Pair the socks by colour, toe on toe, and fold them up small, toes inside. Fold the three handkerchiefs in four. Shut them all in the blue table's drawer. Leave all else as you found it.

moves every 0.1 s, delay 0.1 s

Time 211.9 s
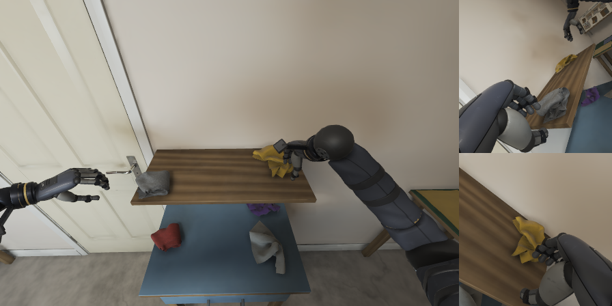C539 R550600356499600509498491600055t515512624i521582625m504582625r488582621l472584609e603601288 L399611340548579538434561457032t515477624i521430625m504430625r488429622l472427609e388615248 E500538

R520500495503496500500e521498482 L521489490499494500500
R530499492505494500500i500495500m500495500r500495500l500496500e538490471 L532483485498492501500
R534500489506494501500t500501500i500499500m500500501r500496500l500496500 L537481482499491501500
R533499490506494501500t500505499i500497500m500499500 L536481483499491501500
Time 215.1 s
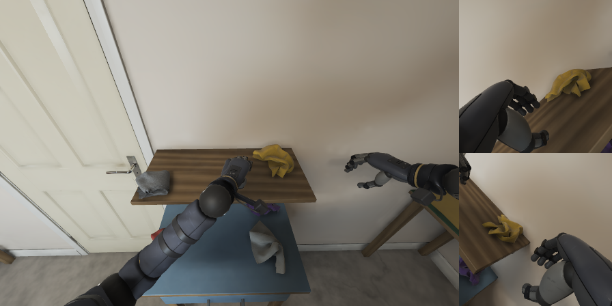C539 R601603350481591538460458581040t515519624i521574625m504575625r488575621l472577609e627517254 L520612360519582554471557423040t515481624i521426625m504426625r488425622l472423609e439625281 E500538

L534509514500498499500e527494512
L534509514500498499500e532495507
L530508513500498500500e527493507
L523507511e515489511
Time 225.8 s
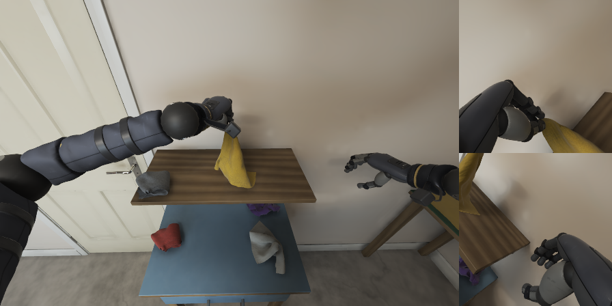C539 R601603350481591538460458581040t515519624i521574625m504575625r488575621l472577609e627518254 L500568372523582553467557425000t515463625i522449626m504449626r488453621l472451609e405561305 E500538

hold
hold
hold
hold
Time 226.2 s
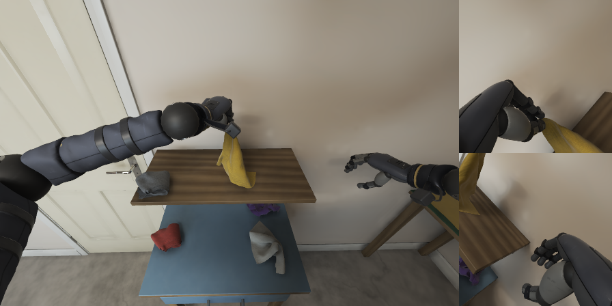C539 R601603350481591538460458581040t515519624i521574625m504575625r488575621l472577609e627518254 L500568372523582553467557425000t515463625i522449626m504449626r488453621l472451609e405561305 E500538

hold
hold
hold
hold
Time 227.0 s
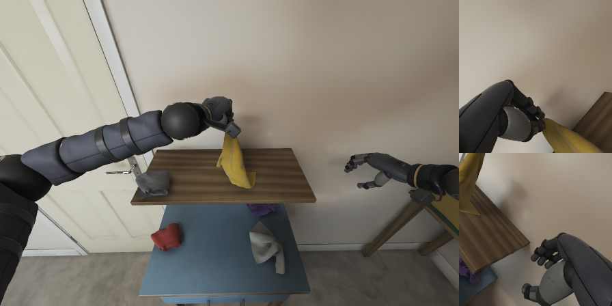C539 R601603350481591538460458581040t515519624i521574625m504575625r488575621l472577609e627518254 L500568372523582552467557425000t515463625i522449626m504449626r488453621l472451609e405561305 E500538

hold
hold
hold
hold
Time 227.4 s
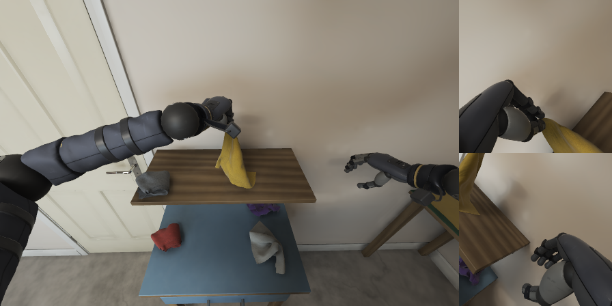C539 R601603350481591538460458581040t515519624i521574625m504575625r488575621l472577609e627518254 L500568372523582552467557425000t515463625i522449626m504449626r488453621l472451609e405561305 E500538

hold
hold
hold
hold
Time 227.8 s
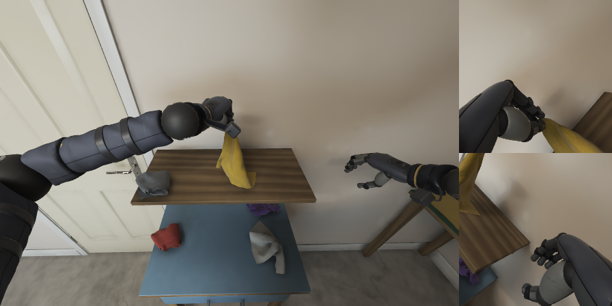C539 R601603350481591538460458581040t515519624i521574625m504575625r488575621l472577609e627518254 L500568372523582552467557425000t515463625i522449626m504449626r488453621l472451609e405561305 E500538

hold
hold
hold
hold
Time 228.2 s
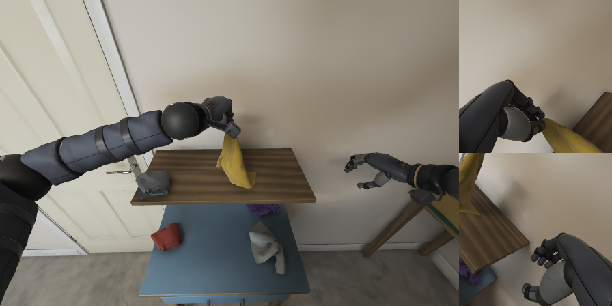C539 R601603350481591538460458581040t515519624i521574625m504575625r488575621l472577609e627518254 L500568372523582552467557425000t515463625i522449626m504449626r488453621l472451609e405561305 E500538

hold
hold
hold
L492506499500503500500
L485513497500505500500
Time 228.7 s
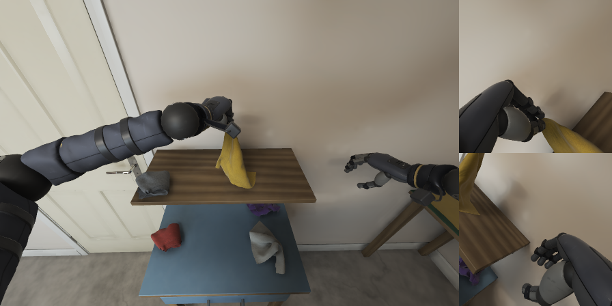C539 R601603350481591538460458581040t515519624i521574625m504575625r488575621l472577609e627518254 L499569372524582552465557426000t515463625i522449626m504449626r488453621l472451609e403561304 E500538

L481515497500506500500
L480515497500506500500
L481515497500506499500
L483515497500506500500
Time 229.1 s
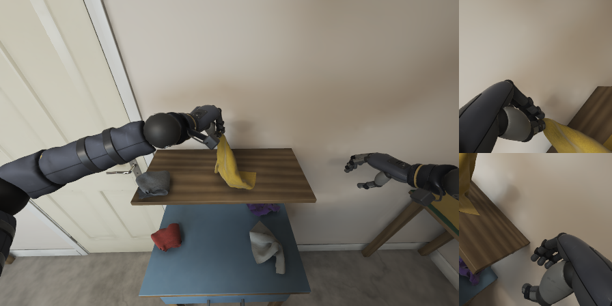C539 R601603350481591538460458581040t515519624i521574625m504575625r488575621l472577609e628518254 L491576371528582550459557429000t515463625i522449626m504449626r488453621l472451609e395565298 E500538

L483515497500506500500
L483515497499505500500
L482515497499505500500
L482515497500506500500
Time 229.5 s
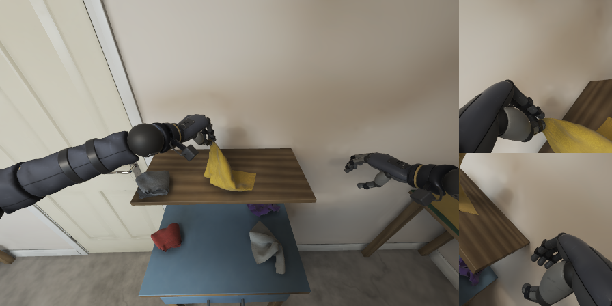C539 R601603350481591538460458581040t515519624i521574625m504575625r488575621l472577609e627518254 L484582369532582547453557432000t515463625i522449626m504449626r488453621l472451609e387567291 E500538

L482516497500506500500
L482515497500506500500
L484516498500506500500
L487517499500506500500
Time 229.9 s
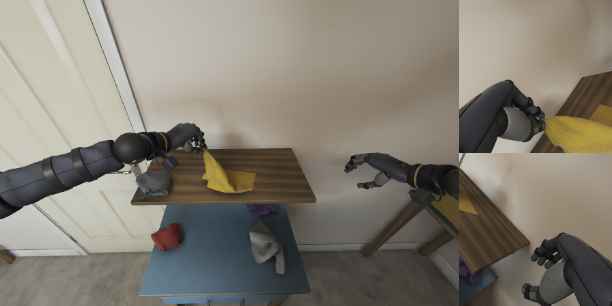C539 R601603350481591538460458581040t515519624i521574625m504575625r488575621l472577609e627518254 L477589368536582544447557437000t515463625i522449626m504449626r488453621l472451609e381566284 E500538

L488518499500506500500
L487518499500506500500e494487494
L487518499499506500500e496480497
Re500500499 L489517499500506500500e500472501
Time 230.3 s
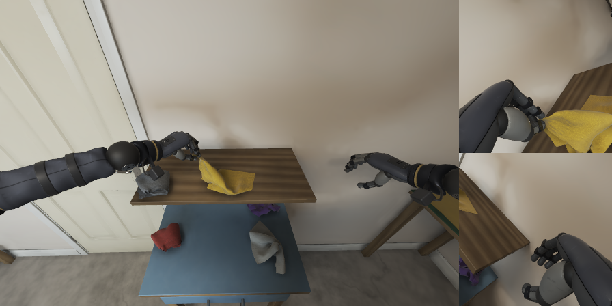C539 R601602350481591538460458581040t515519624i521574625m504575625r488575621l472577609e627517254 L471597367540582540442557442000t515463625i522449626m504450626r488453621l472451609e379561282 E500538

L492515499500505500500i499509497e506459506
L491512500500503500500e510456508
L491511500500503500500e511464507
L489514500499503501500e510477506
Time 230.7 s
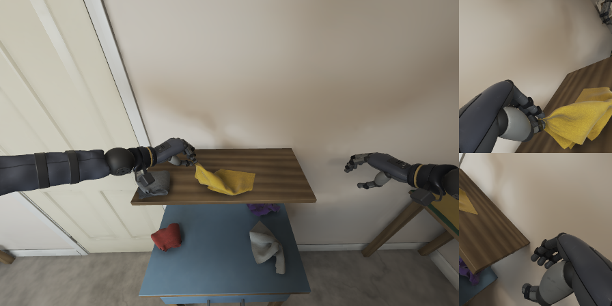C539 R601603350481591538460458581040t515519624i521574625m504575625r488575621l472577609e627517254 L467602367543582539439558446000t515463625i522449626m504450626r488453621l472451609e382544284 E500538

L488516499499505501500e508488506
L487518499500506500500e505496505
L487519498500506500500e503501504
L490515498499504500500e502503503
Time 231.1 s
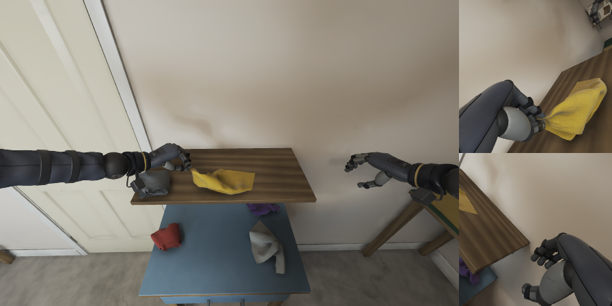C539 R601602350481591538460458581040t515519624i521574625m504575625r488575621l472577609e627517254 L462610367546582535434558451000t515463625i522449626m504450626r488453621l472451609e385542286 E500538

Le500503501
hold
hold
L500500500
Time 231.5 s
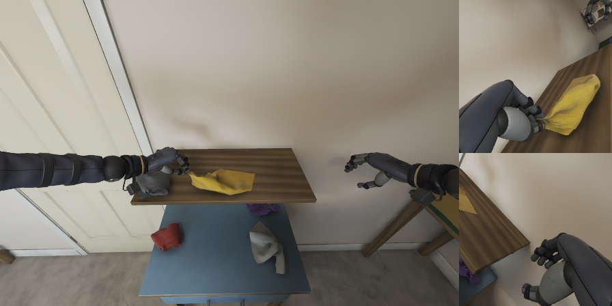C539 R601603350481591538460458581040t515519624i521574625m504575625r488575621l472577609e627517254 L461612366546582533434557452000t515463625i522449626m504450626r488453621l472451609e384543287 E500538

R500499500
R503499500500501500500
R507499500500503500500
R511500499500505501500e507509489
R515500499500507502500e511514484
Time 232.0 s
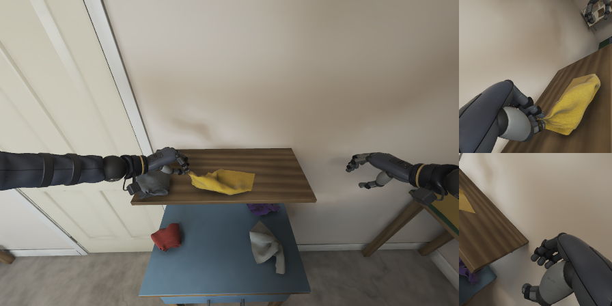C539 R603602350482591538462458582040t515519624i521574625m504575625r488575621l472577609e629519252 L461612367546582533434557451000t515463625i522449626m504450626r488453621l472451609e385543287 E500538

R519500499501508502500e512516482
R520502499501509503500e513520481
R519505499500511504500e514526480
R517506501499511505500e515532479
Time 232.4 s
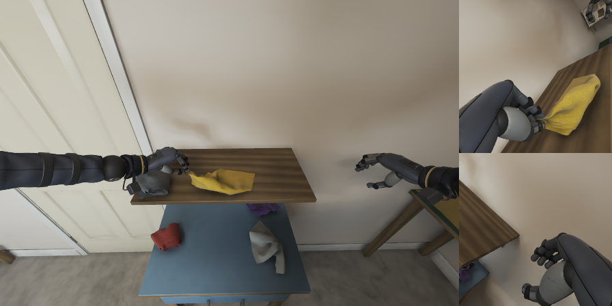C539 R612603350484589542478456587040t515519624i521574625m504575625r488575621l472577609e634527244 L461611367546582533434557452000t515463625i522449626m504450626r488453621l472451609e384543287 E500538

R514508502499511506500e514537482
R510511505499512507500
R503514508498511508500
R496515512498509509500
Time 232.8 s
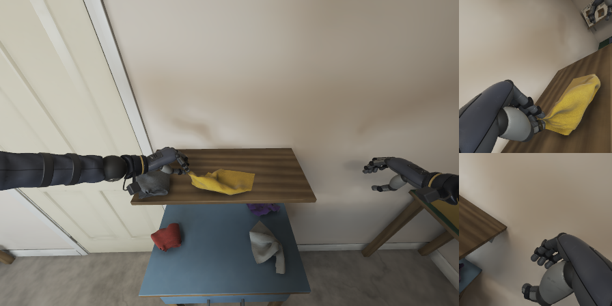C539 R616607351482589543495456590040t515519624i521574625m504575625r488575621l472577609e640545238 L461612367546582534434557452000t515463625i522449626m504450626r488453621l472451609e384543287 E500538

R488514517498508510500
R478512522498507510500e500552513
R468509526497505509500e495551522
R459505529496503508500e491547529
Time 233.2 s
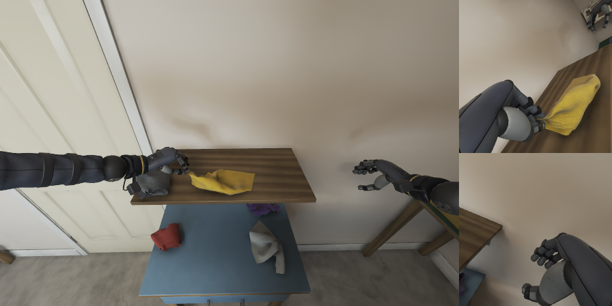C539 R606613361472587541513461591040t515519624i521574625m504575625r488575621l472577609e639567243 L461611367546582534434557451000t515463625i522449626m504450626r488453621l472451609e384543287 E500538

R453503530495501506500e486542537
R447500530494500504500e482536542
R442498527493498502500e477528548
R439497523491497499500e474520550
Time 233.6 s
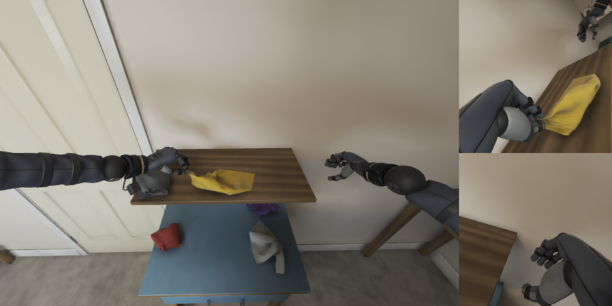C539 R587614371466588534515469594040t515519624i521574625m504575625r488575621l472577609e631583261 L461611367546582534434557451000t515463625i522449626m504450626r488453621l472451609e384543287 E500538

R438495517490495496500e471512551
R439493511489494493500e469505550
R443491506490493490500
R448489502491493489500
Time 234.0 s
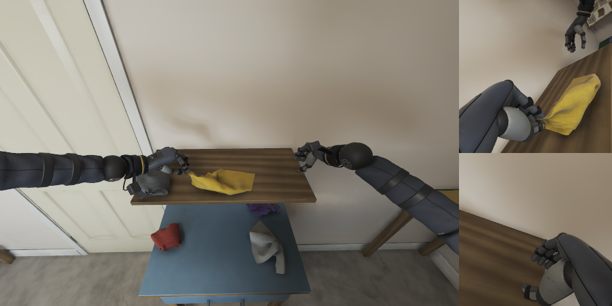C539 R560612377471594518506484598040t515519624i521574625m504575625r488575621l472577609e618586283 L461612367546582534434557451000t515463625i522449626m504450626r488453621l472451609e384543287 E500538

R454487498492494489500
R460485496493494489500
R466485494495494489500
R473486494496496490500
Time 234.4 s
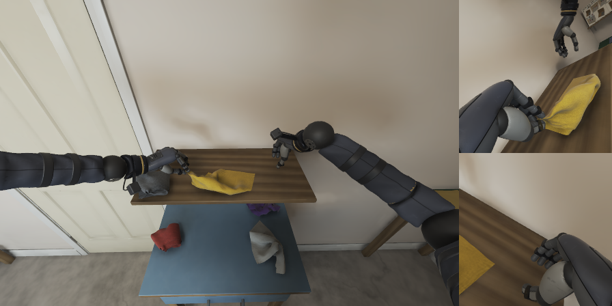C539 R542606376487599505495495600040t515519624i521574625m504575625r488575621l472577609e605581297 L461612367546582533434557451000t515463625i522449626m504450626r488453621l472451609e385543287 E500538

R479488494497497491500
R485490495498497493500
R490493497499498495500
hold
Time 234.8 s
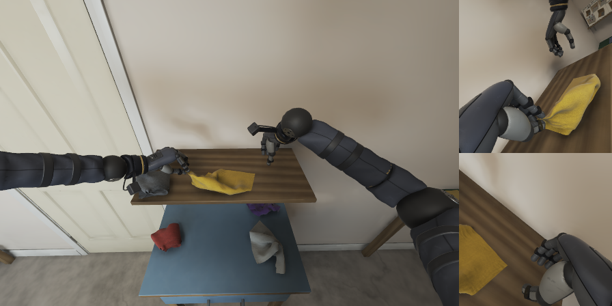C539 R533601374500600500489500599040t515519624i521574625m504575625r488575621l472577609e599577303 L461612367546582534434557451000t515463625i522449626m504450626r488453621l472451609e385543287 E500538

R499499499
hold
hold
hold
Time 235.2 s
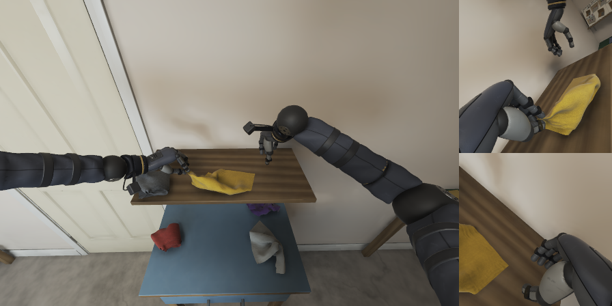C539 R533601373500600500489500599040t515519624i521574625m504575625r488575621l472577609e598577303 L461612367546582533434557451000t515463625i522449626m504450626r488453621l472451609e384543287 E500538

R495510501500504500500
R490520502500507500500
R487524503500508500500
R487523503501509500500
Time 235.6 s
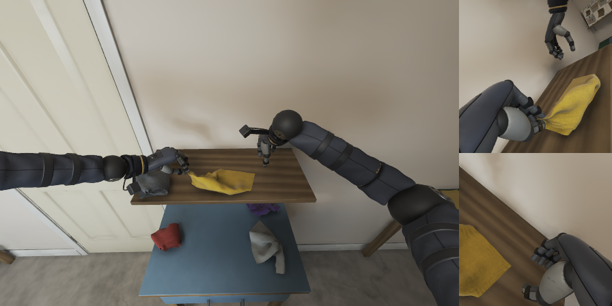C539 R530607374500600500496500600040t515519624i521574625m504575625r488575621l472577609e595580305 L461611367546582534434557451000t515463625i522449626m504450626r488453621l472451609e384543287 E500538

R487523502501509500500
R487523502500508500500
R488522502500508500500
R488521502501508500500
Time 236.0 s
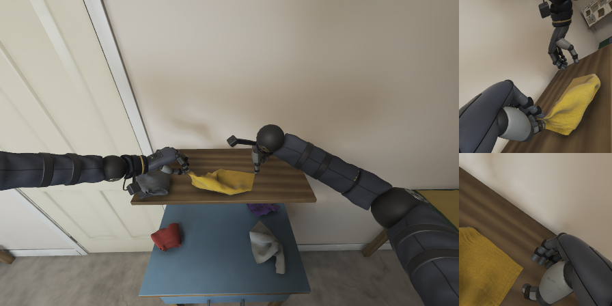C539 R524617375500600501509499600040t515519624i521574625m504575625r488575621l472577609e588584306 L461612367546582533434557451000t515463625i522449626m504450626r488453621l472451609e384543287 E500538

R493513501501505500500
R498504501
hold
R501499499500500500500
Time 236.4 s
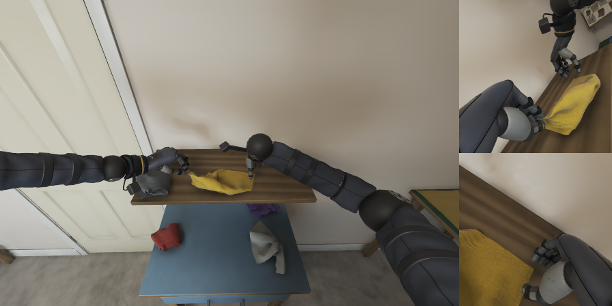C539 R522621376500600501515499599040t515519624i521574625m504575625r488575621l472577609e586586306 L461612367546582533434557451000t515463625i522449626m504450626r488453621l472451609e385543287 E500538

R500500499
R500504500
R499508500
R500510500
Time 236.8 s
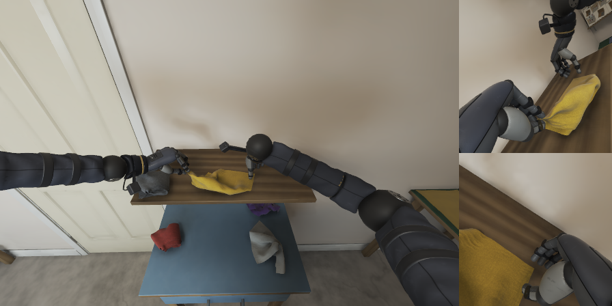C539 R522623376500600501515499599040t515519624i521574625m504575625r488575621l472577609e586586306 L461612367546582534434557451000t515463625i522449626m504450626r488453621l472451609e384543287 E500538

R500510500
R500510500
R500509499
R500505499
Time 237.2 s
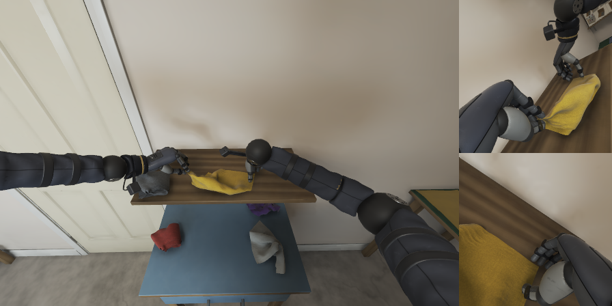C539 R522627376500600501515499599040t515519624i521574625m504575625r488575621l472577609e585588306 L461612367546582533434557451000t515463625i522449626m504450626r488453621l472451609e384543287 E500538

hold
R500503500
hold
Rt500504500i500496500m500496500r500496500l500497500
Rm500495500r500495500l500496500
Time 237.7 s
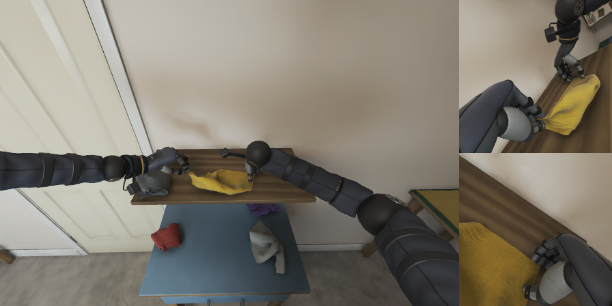C538 R522627376500600501515499599039t514520624i521573625m504574625r488574621l472576609e585588306 L461611367546582534434557452000t515463625i522449626m504450626r488453621l472451609e384543287 E500538

Ri500496500m500495500l500496500
Rt501504500i500496500m500495500r500495500l500496500
Rt501504500i500496500m500495500r500496500l500495500
Rt501504500i500496500m500495500r500495500l500495500
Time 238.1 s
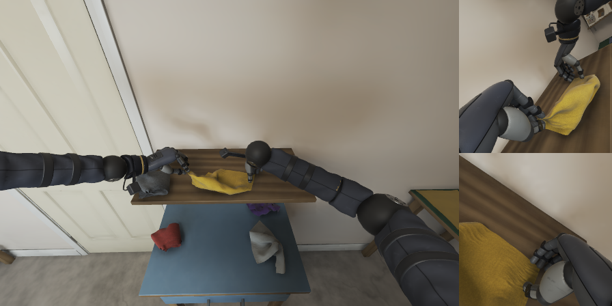C538 R522627376500600501515499599030t514523624i521568625m504567625r488567621l472571609e585588306 L461611367546582534434557452000t515463625i522449626m504450626r488453621l472451609e384543287 E500538

Rt501504500i500495500m500495500r500495500l500495500
Rt500505500i500495500m500495500r500496500l500494500
Ri500495500m500495500r500495500l500494500
Rt500505500i500495500m500495500r500495500l500494500
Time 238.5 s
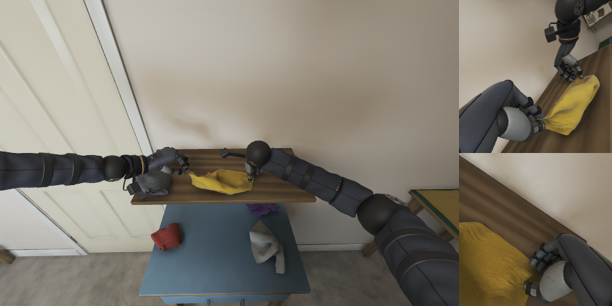C538 R522627376500600501515499599020t515526624i521562625m504561625r488562621l472563610e585588306 L461611367546582534434557452000t515463625i522449626m504450626r488453621l472451609e384543287 E500538

Rt500505500i500495500m500495500r500495500l500494500
Rt501506500i500495500m500495500r500495500l500494500
R501503501t501506500i500495500m500495500r500495500l501494500
Rt501506500i500495500m500495500r500495500l501494500
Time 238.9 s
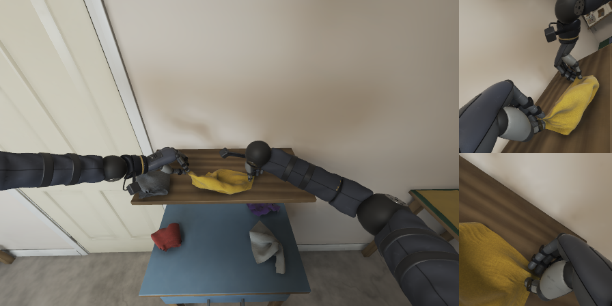C538 R522627376500600501515499599009t515531625i521556626m504555626r488555622l472556610e585588306 L461611367546582534434557452000t515463625i522449626m504450626r488453621l472451609e384543287 E500538

Rt500506500i500495500m500495500r500495500l500494500
Rt500506500i500494500m500494500r500495500l500495499
Rt500506500i500494499m500495500r500495500
Rt500507500r500496500
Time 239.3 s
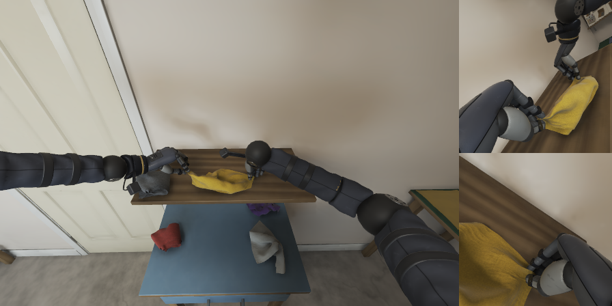C538 R522627376500600502515499599000t515536625i521550626m504548626r488549622l472549609e585588306 L461611367546582534434557452000t515463625i522449626m504450626r488453621l472451609e385543287 E500538

Rt500504499i500498499
Rt501509497i500495498m501497498
Rt501514495i499492497m501495497
Rt502516495i499491497
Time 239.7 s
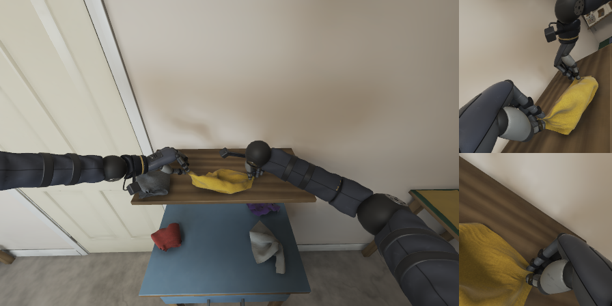C538 R522627376500600502515498599000t515537625i521550625m504548626r488547622l472549609e585588306 L461611367546582534434557452000t515463625i522449626m504450626r488453621l472451609e384543287 E500538

hold
hold
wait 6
R501501500 L501500498500498500500
R501499500 L501500494500495500500
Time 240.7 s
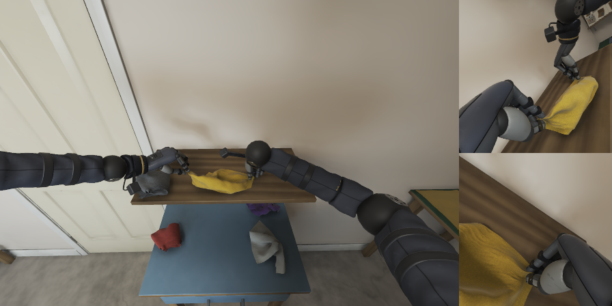C538 R522627376500600502515499599000t515537625i521549625m504548626r488547622l472549609e585588306 L461611367546582534434557451000t515463625i522449626m504450626r488453621l472451609e384543286 E500538

R501497500 L501501492500494500500e484521485
R500494500 L500500492500494500500e485525485
R500493500 L501500492500494500500e484529482
R500494500 L502500492500495500500
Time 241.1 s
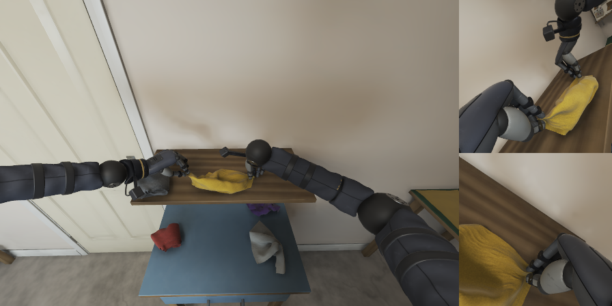C539 R522625376500600501515499599000t515537625i521549625m504548626r488547622l472549609e586587306 L462611363543582538438557446000t515463625i522449626m504450626r488453621l472451609e377554279 E500538

R501495500 L504501492500496500500
R501495500 L501500493500495500500
R501496500 L499500491500494500500
R502497500500499500500 L499501489501493500500
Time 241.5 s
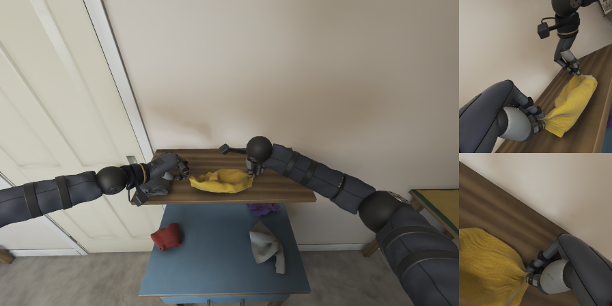C539 R522623376500600501515499599000t515537625i521549625m504548626r488547622l472549609e586586306 L462612360539583540442556441000t515463625i522449626m504450626r488453621l472451609e373571271 E500538

R503498500500498500500 L501502487501492500500
R503498501500498500500 L502502485501491499500
R504497501500498500500 L503503484500490499500
R505497501 L503504484500490500500
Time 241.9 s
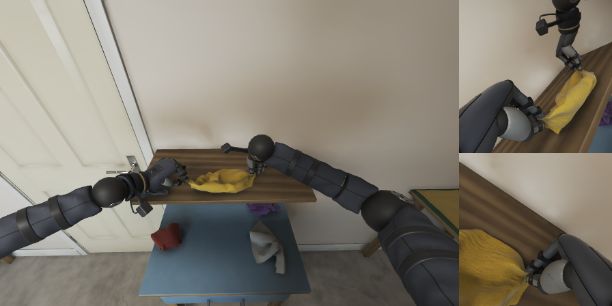C539 R523622376500600501513499599000t515537625i521549625m504548626r488547622l472549609e587585306 L462613354534582545450557435000t515463625i522449626m504450626r488453621l472451609e373585263 E500538

R504498501500498500500 L503503484501491500500
R503498501500498500500 L503503484501491500500
R504497501500498500500 L503504483500490500500
R504497501500498500500 L504504483500490500500
